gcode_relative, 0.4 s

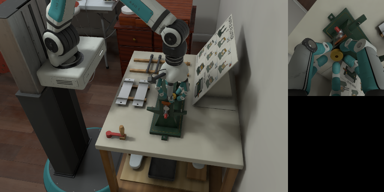R 549 -151 197, 0 -1 -100, 10 100 -1, 36, tips 0 -26 147, 25 -8 147, 15 21 146, -15 21 146, -25 -9 146. Base. Camera 614 -864 835, -18 72 -67, 98 20 -5

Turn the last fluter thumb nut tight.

G91 G1 X0.3 Y0.1 Z0.3 A0.1 B0.1 C45.2 S30.8
M100 (thumb) 0.0 3.9 0.0
M100 (index) -3.3 1.1 0.0
M100 (middle) -1.9 -2.3 0.1
M100 (ring) 1.4 -2.9 0.0
M100 (little) 3.4 1.6 -0.1
